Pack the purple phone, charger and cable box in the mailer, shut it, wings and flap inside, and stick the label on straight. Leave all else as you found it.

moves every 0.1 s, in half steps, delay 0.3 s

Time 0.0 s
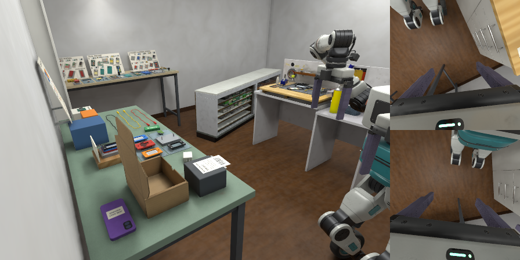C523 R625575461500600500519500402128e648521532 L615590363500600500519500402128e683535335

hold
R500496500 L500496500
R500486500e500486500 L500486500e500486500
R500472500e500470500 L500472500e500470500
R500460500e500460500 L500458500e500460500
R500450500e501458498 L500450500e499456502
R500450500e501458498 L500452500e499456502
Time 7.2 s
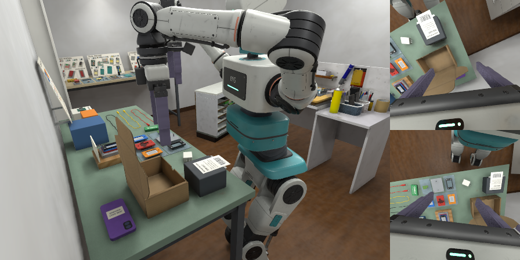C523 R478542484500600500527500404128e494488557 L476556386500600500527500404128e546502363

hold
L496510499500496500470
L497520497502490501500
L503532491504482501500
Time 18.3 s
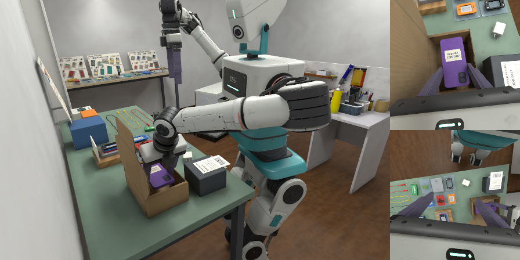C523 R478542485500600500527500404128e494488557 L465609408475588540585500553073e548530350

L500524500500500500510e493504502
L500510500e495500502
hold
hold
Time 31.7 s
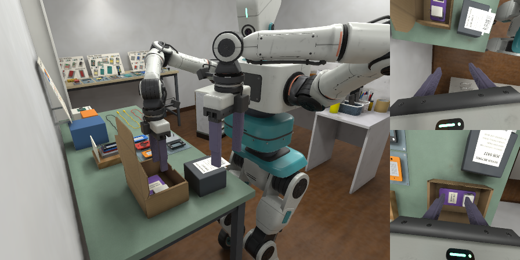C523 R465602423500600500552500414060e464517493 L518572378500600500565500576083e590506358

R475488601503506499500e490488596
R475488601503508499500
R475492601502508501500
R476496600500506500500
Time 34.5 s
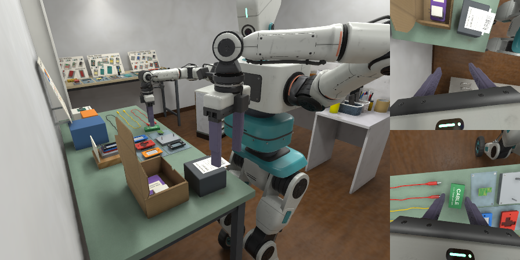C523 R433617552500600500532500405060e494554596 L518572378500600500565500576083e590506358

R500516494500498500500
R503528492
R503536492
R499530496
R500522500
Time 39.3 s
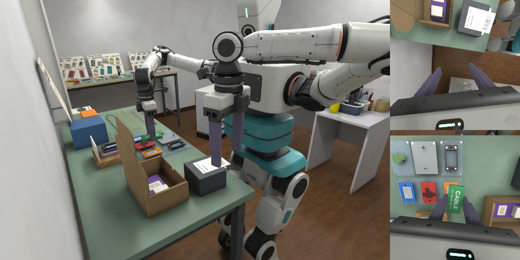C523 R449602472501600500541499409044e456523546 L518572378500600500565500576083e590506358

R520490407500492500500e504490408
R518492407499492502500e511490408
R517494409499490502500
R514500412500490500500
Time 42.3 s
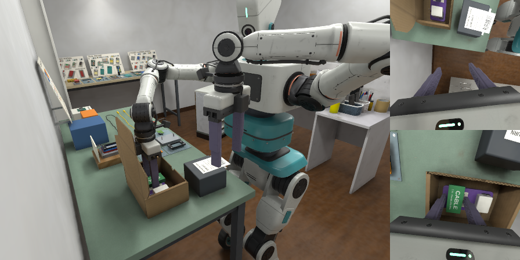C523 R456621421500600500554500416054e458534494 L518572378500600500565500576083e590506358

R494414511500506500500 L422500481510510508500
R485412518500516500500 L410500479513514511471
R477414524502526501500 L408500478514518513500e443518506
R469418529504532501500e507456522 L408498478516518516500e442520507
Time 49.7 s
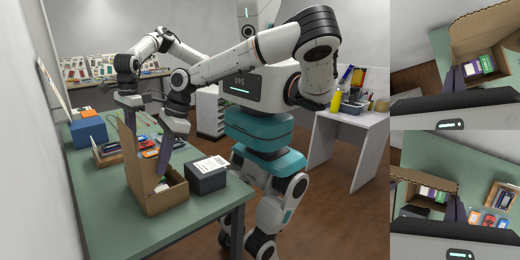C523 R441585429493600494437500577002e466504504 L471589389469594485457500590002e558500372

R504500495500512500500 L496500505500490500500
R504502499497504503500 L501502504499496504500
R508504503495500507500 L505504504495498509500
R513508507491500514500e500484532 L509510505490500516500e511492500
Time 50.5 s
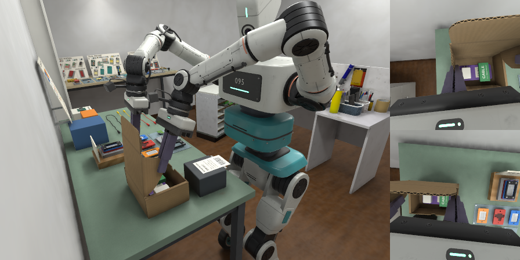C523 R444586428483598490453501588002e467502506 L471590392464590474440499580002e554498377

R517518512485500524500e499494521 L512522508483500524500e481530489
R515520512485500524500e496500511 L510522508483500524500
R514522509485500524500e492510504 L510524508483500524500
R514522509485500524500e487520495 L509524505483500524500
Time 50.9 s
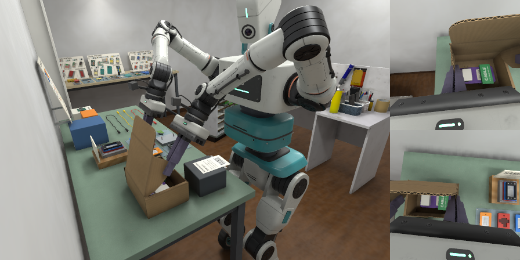C523 R448589431464591478452502588002e468498514 L474594394447577463441498581002e554500375

R512522508486500523500 L507522505486500523500
R507516505489500513500 L503516503490500516500
R504510501493500508500 L501510503495500509500e481528500
R502506501 L501506503e494520492
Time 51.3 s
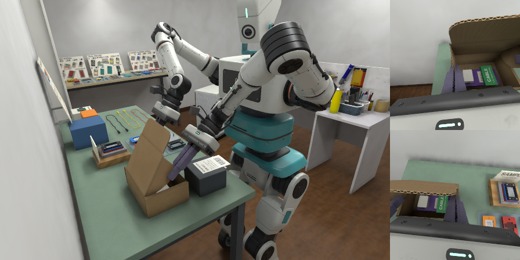C523 R451594433446578467451503587002e466500515 L476599396433559455442496581002e546507377

L499502502500500500500
L500502500
hold
R501502498501500498516
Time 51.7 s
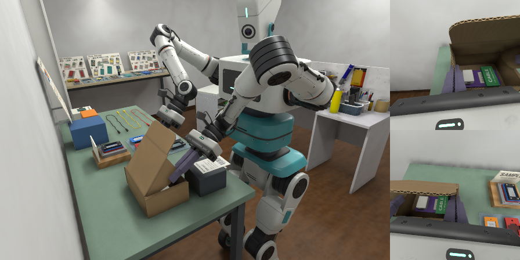C523 R452595433442573464451504587002e465501512 L476601396430553452442495581002e541513378

hold
hold
hold
R502498501
R507492505
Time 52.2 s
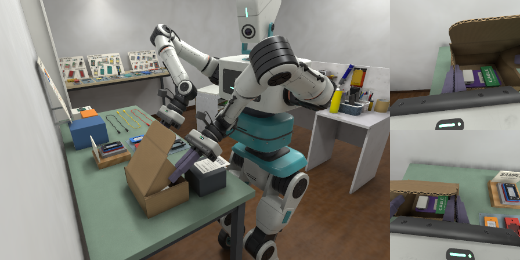C523 R452596433442573464451504587016e465501512 L476601396430553452442496581002e541513377

R513482511
R524466517
R531456521502498501500e521466524
R523462525508492501500e520468533
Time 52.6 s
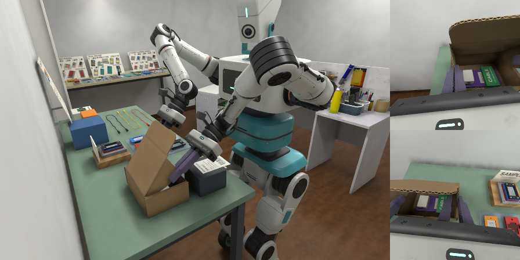C523 R453595434442573464451504587018e465501512 L476601396430553452442496581002e541513377

R507472530515486499500e516476546
R491472533523476500500
R478464533530468500500
R470456526534460501500
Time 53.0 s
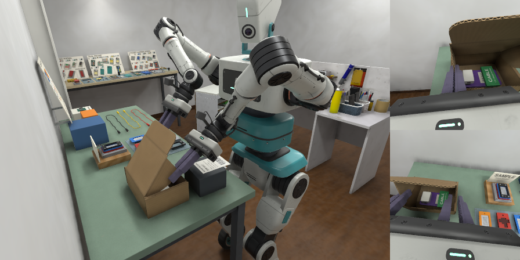C523 R458586439443574464447501585018e469495518 L476601396430553452442496581002e541513377

R466450513536454500500
R469450498536450500500
R476454483536450500500
R485462469536450500500
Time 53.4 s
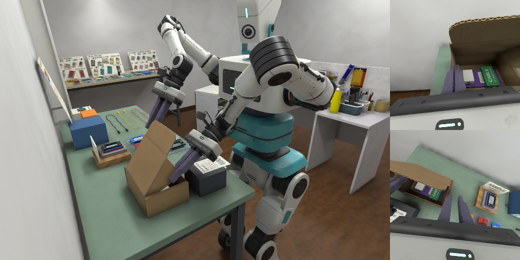C523 R453578445452582468427483567018e471492532 L476601396430553452442496581002e541513377

R494466458534448499540
R501470448533448497500
R510476442532448494500
R519482434528448493500
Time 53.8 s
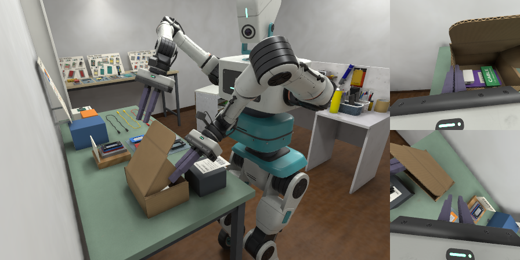C523 R449568441464590476409471529018e470493532 L476601396430553452442496581002e541513377

R524484430525448490500
R530490432524450487500
R533500435519454488500e519522409
R529508447512462489500
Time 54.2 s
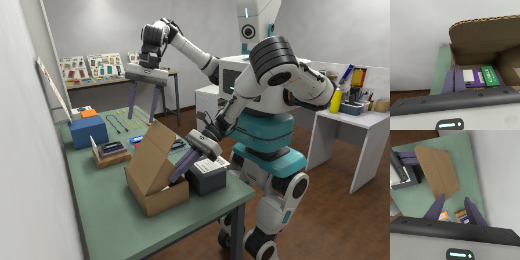C523 R452563427477596486404475485058e469496515 L476601396430553452442496581002e541513377

R524514462508470490500
R520518479505480493500
R519520494503490497500
R521522507
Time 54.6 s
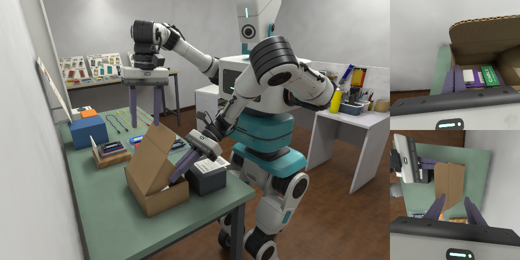C523 R459563415490599494413488453058e472501495 L476601396430553452442496581002e541513377

R523524514
R522526516
R520530515
R519534513
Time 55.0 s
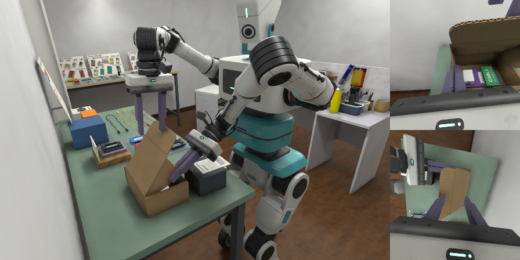C523 R464568414493600495416491446058e472504492 L476601396430553452442496581002e541513377

R515536512
R511540510
R508540507
R503538503
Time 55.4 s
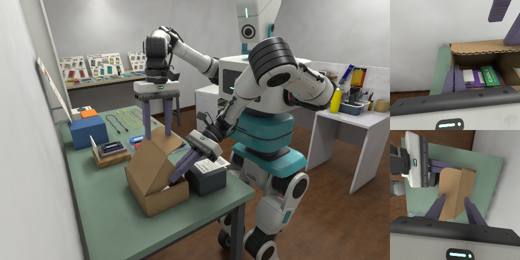C523 R468574417492600495416490447057e470504495 L476601396429552452442495581002e541514378

R501530503
R501520503
hold
hold
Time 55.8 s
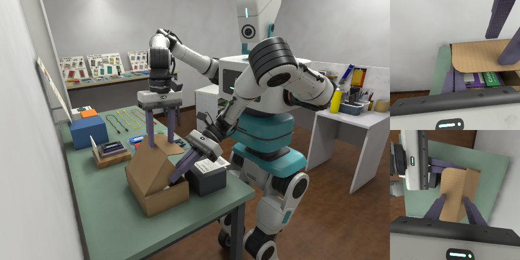C523 R469581417492600495416491447058e468506495 L476601396429552452442495581002e541514377

L498500499501500498514
hold
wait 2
R498506499
hold
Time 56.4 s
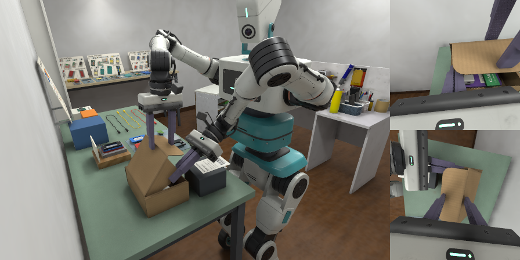C523 R469582418492600495416491447058e468507495 L476601396429552453442495582002e541514377

L502500501
L509500505
L519498513
L533498522
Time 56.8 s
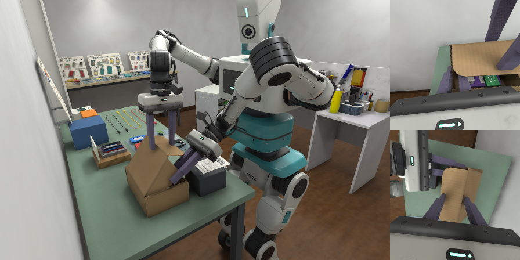C523 R469583418493600495416491447059e468507495 L476601396429553453442496581016e541513377

L541498527e489498513
L536500523
L525500513
L518500496501500498500
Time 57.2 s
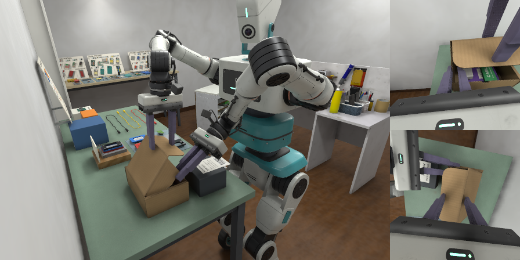C523 R469583418493600495416492446059e468507495 L482601400429553453442495581016e541513378

L516502478504500495500
L516504455510500489500e569496435
L515506438515502482500e609508405
L506508434521504478500e630518406
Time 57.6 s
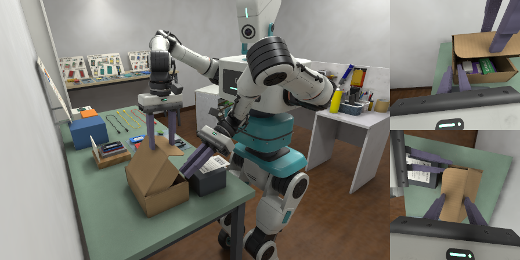C523 R469583418493600495416492446059e468507495 L487600401430553453442496582016e540513379

L493508440523506476484e624526425
L478506448525508477500e599530448
L468506453528508476500e563520471
L451506458529508478500e524504491
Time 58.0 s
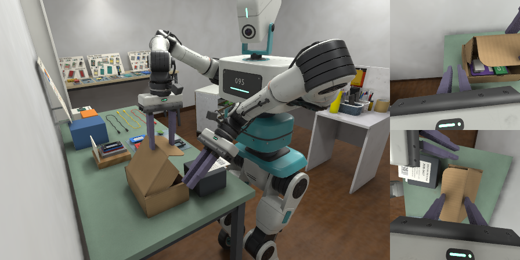C523 R469583418493600495416492446059e468507495 L489602388438568462443493582016e561515362

L437504463528510480500e493500502
L423502467529510483500
L411502471531510485500
L405502482532510488500
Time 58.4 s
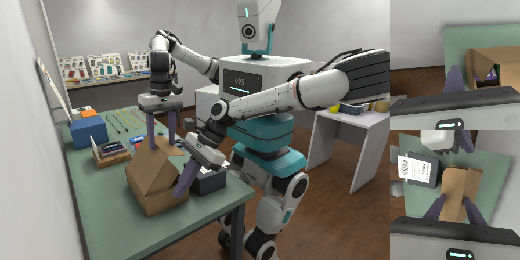C523 R469583418493600495416492446059e468507495 L481603378449584481446485583000e575518355

L405504492531512490500
L414506508532512492500
L428510524532510494500
L452516547534510495500
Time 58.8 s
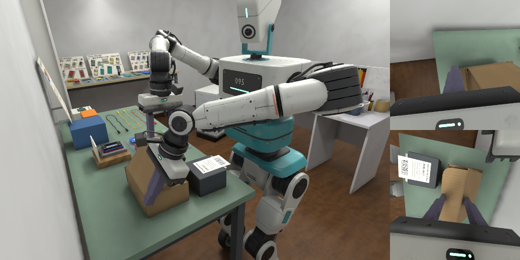C523 R469583418493600495416492446059e468507495 L461603373458591506450471582000e564524357

L471520566534510495500
L479526578531508496500
L481532584527506497500
L481534572516504497500
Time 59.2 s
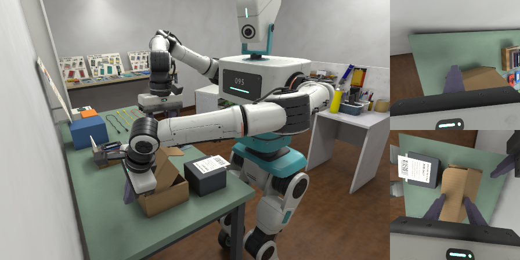C523 R469583418493600495416492446059e468507495 L448606380465588533454453576000e547537364

L481530555507502498500
R496510499497500503500 L487520536
R494518498495500509500 L498512523
R492528497493500513500
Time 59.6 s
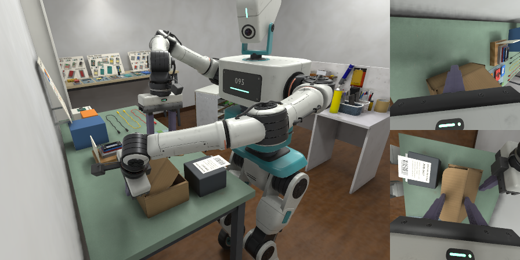C523 R469583418493600495416492446059e468507495 L443612397469582548456443569000e539546370

R491534495490500516500e502490505 L502502501
R487538493488500517500e505490504
R486538493490500518500
R489536494489500519500
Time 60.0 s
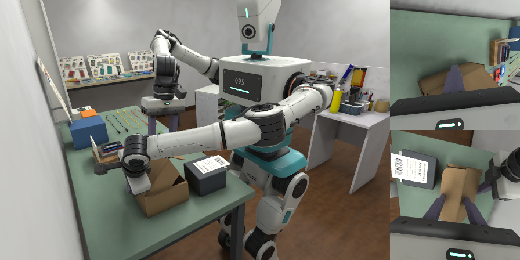C523 R469587417487599492417484447059e468507496 L443614401469582548456442569000e538548371

R492534497489500519500
R502534501491500514500
R505532504495500509500
R509530505501500498500
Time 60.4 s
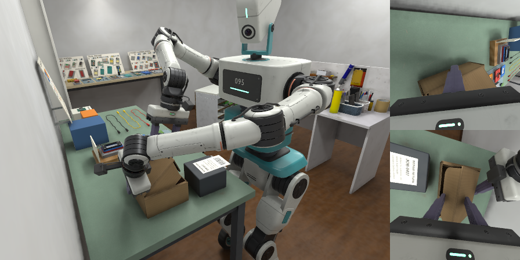C523 R467594416474595483420469449059e469505496 L443614401469582548456443569000e538548371

R509526505506500489503
R508520507513500481500
R510518508518500472500 L500502500
R511518506520500467500
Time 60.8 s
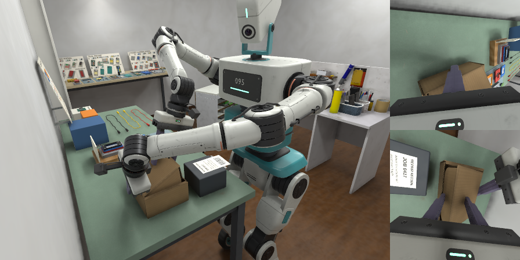C523 R469600417471594481421465450060e470504495 L443614401469582548456442569000e538548371

R509518505522500467500
R507516505519500471500 L500500500
R506516502518498472500
R504512501514498479500
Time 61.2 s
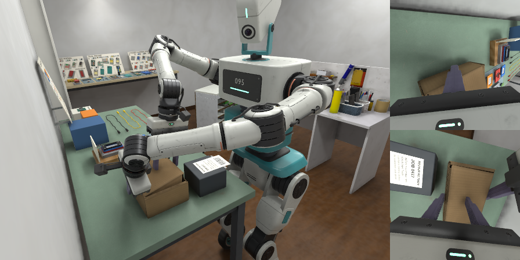C523 R470603418490599493416487447063e466512494 L443614401469582548456443569000e538548371

R504508501507500486500
hold
R504504501501500496500
hold
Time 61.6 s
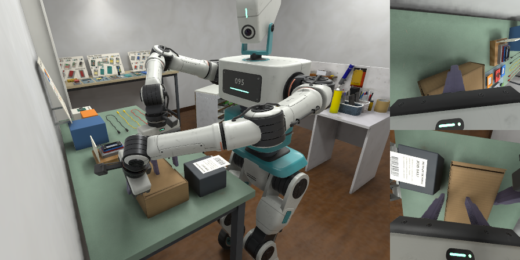C523 R471606419506600504416508446063e465520489 L443614401469582548456443569000e538548371

hold
R504492501503500499490 L492494493
R502478501 L485484482
R501466496495500507500 L489468464496500499500
R499462496489502519500e511450517 L497454442491500497500
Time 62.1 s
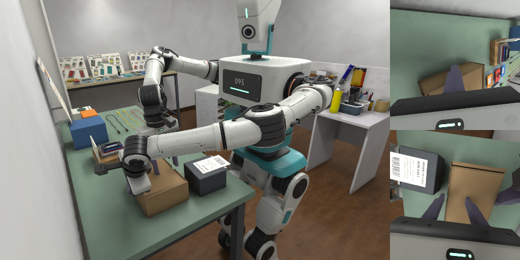C523 R471606419508600505416509447063e464522489 L443614401469582548456443569000e538548371

R501470492483502530500 L504456423485500495500
R501482492482502532500 L507468418481500493500
R499492496489502519500e500488511 L504484446487500495500
R499496497e478532507
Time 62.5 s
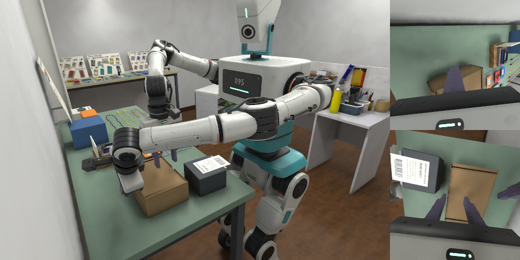C523 R471599418498600500415498447053e466516491 L441607391471584545455446572000e535545374

R498500499500500500500e470552507
Re473554503
Re476558502
R501500498495500509500e484540503 L515494488496500499540
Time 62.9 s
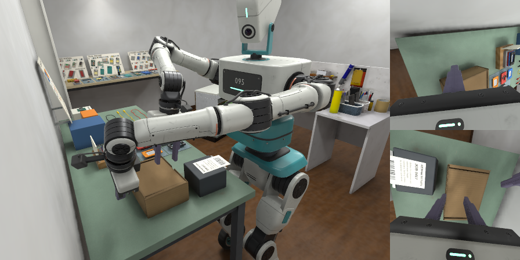C523 R471597417486599493416484448053e466513493 L442604382473588538454453575000e532542378

R500498494488502523500 L541488468489498496540
R504492489482502532500 L567480460484498497540
R505490487479502535500 L584478466485496499540
R504494489479502535500 L594480473488496498540e599450435
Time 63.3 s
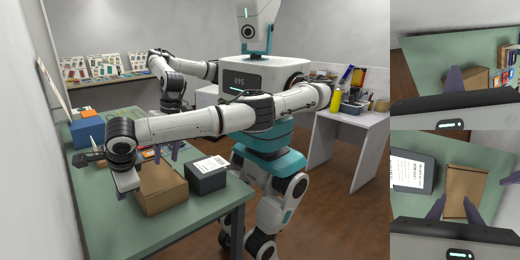C523 R471597417481598490417479449053e461523494 L444603380474590536453456576000e533541376

R505492485477502534500 L600480480491498497531
R511488481477502536500 L604478481493500495500
R519488475477502536500 L603478477
R527486471477502534500 L602476468500502494500
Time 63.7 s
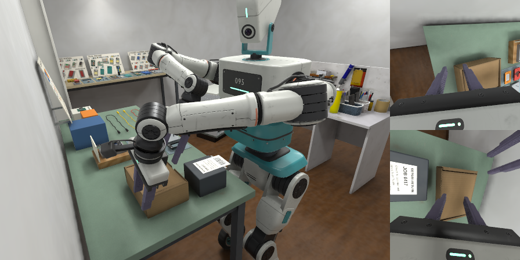C523 R472595414456586476425450456053e463518493 L463598372474593525450465579057e553531361

R532484469482502532500 L599474460503502491500
R531486473487502525500 L592472454504504489500
R519490483490502516500 L581472450504506489500
R507494492494500511500 L566474455503504491500
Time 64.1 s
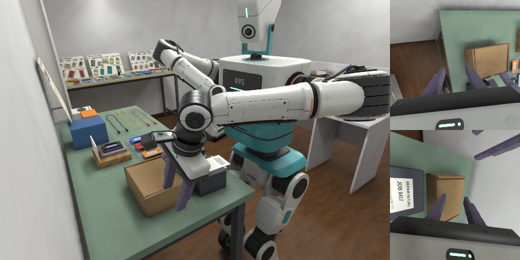C523 R476592408435566463442425468053e471515483 L485593366476594523449468580060e574526353

L545480467
L528488480499502496500
L512494491
hold
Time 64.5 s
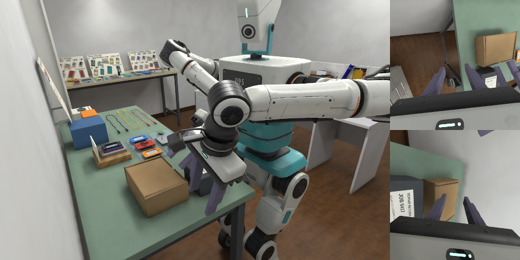C523 R480590405427556460451417473053e479515474 L502587356482595525449469580060e587526350

hold
hold
B498500500
B490500500
